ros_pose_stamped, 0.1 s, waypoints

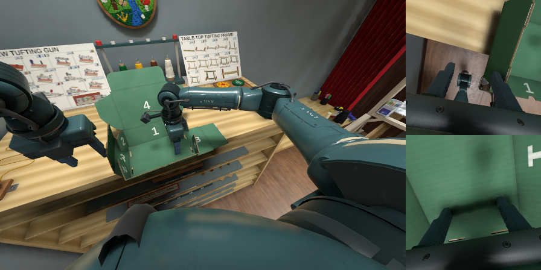R 476 -68 16, 0 9 -100, 100 1 0, 74. L 410 160 137, 18 0 -98, 3 -100 0, 60. Base. Camera 102 -33 427, 65 -28 -71, -39 -92 0
right_pose: {position: {x: 0.4759, y: -0.0676, z: 0.0156}, orientation: {x: -0.703, y: -0.710, z: -0.031, w: 0.033}}
right_gripper: {position: 0.0744}
left_pose: {position: {x: 0.4102, y: 0.1602, z: 0.1370}, orientation: {x: 0.996, y: 0.017, z: 0.089, w: 0.000}}
left_gripper: {position: 0.0596}
base: {forward: 0.0000, left: 0.0000, turn_left: 0.000}

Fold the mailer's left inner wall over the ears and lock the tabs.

right_pose: {position: {x: 0.4754, y: -0.0675, z: 0.0065}, orientation: {x: -0.703, y: -0.709, z: -0.031, w: 0.039}}
right_gripper: {position: 0.0746}
left_pose: {position: {x: 0.4103, y: 0.2126, z: 0.1193}, orientation: {x: 0.996, y: 0.018, z: 0.089, w: 0.001}}
left_gripper: {position: 0.0597}
base: {forward: -0.0003, left: -0.0002, turn_left: 0.000}
